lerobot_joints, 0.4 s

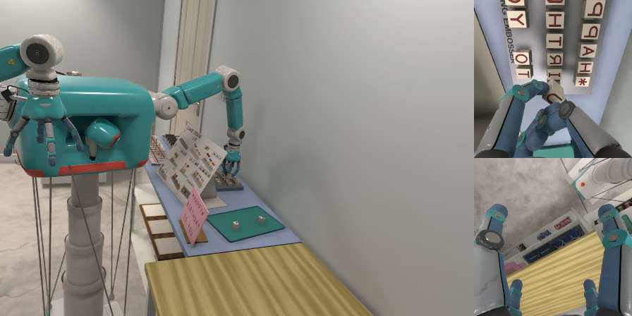R joints 92 52 -50 93 104 -115 -24, 442 -197 442, 0 0 -100, 0 100 0, 126, tips 0 -73 123, 72 0 123, 0 72 123, -72 0 123. L joints 7 118 -102 99 15 20 17, -17 695 81, 0 1 -100, -57 82 1, 0, tips 0 -24 80, 15 0 125, 0 5 97, -15 0 125. Torso joints 538. Base. Camera 1288 -327 759, -73 59 -34, 58 80 15
{"right_j1.pos": 91.7, "right_j2.pos": 51.9, "right_j3.pos": -49.9, "right_j4.pos": 93.4, "right_j5.pos": 103.6, "right_j6.pos": -115.3, "right_j7.pos": -24.1, "right_grip.pos": 100, "right_thumb_x.pos": 0.0, "right_thumb_y.pos": -72.6, "right_thumb_z.pos": 123.2, "right_index_x.pos": 72.4, "right_index_y.pos": 0.0, "right_index_z.pos": 123.3, "right_middle_x.pos": 0.0, "right_middle_y.pos": 72.4, "right_middle_z.pos": 123.3, "right_ring_x.pos": -72.4, "right_ring_y.pos": 0.0, "right_ring_z.pos": 123.3, "left_j1.pos": 6.7, "left_j2.pos": 117.9, "left_j3.pos": -102.5, "left_j4.pos": 98.6, "left_j5.pos": 14.5, "left_j6.pos": 19.5, "left_j7.pos": 17.0, "left_grip.pos": 0, "left_thumb_x.pos": 0.0, "left_thumb_y.pos": -23.9, "left_thumb_z.pos": 79.6, "left_index_x.pos": 15.2, "left_index_y.pos": 0.0, "left_index_z.pos": 124.6, "left_middle_x.pos": 0.0, "left_middle_y.pos": 5.1, "left_middle_z.pos": 96.9, "left_ring_x.pos": -15.2, "left_ring_y.pos": 0.0, "left_ring_z.pos": 124.8, "t1.pos": 537.7, "forward.pos": 0.0, "left.pos": 0.0, "turn_left.pos": 0.0}

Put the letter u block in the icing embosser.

{"right_j1.pos": 91.7, "right_j2.pos": 51.9, "right_j3.pos": -49.9, "right_j4.pos": 93.4, "right_j5.pos": 103.6, "right_j6.pos": -115.3, "right_j7.pos": -24.1, "right_grip.pos": 100, "right_thumb_x.pos": 0.0, "right_thumb_y.pos": -72.5, "right_thumb_z.pos": 123.2, "right_index_x.pos": 72.3, "right_index_y.pos": 0.0, "right_index_z.pos": 123.3, "right_middle_x.pos": 0.0, "right_middle_y.pos": 72.3, "right_middle_z.pos": 123.3, "right_ring_x.pos": -72.3, "right_ring_y.pos": 0.0, "right_ring_z.pos": 123.3, "left_j1.pos": 5.4, "left_j2.pos": 111.1, "left_j3.pos": -122.9, "left_j4.pos": 94.2, "left_j5.pos": 54.5, "left_j6.pos": 31.2, "left_j7.pos": 9.7, "left_grip.pos": 0, "left_thumb_x.pos": 0.0, "left_thumb_y.pos": -23.5, "left_thumb_z.pos": 84.3, "left_index_x.pos": -0.3, "left_index_y.pos": 0.0, "left_index_z.pos": 117.3, "left_middle_x.pos": 0.0, "left_middle_y.pos": 12.0, "left_middle_z.pos": 85.3, "left_ring_x.pos": -1.9, "left_ring_y.pos": 0.0, "left_ring_z.pos": 118.8, "t1.pos": 537.7, "forward.pos": 0.0, "left.pos": 0.0, "turn_left.pos": 0.0}
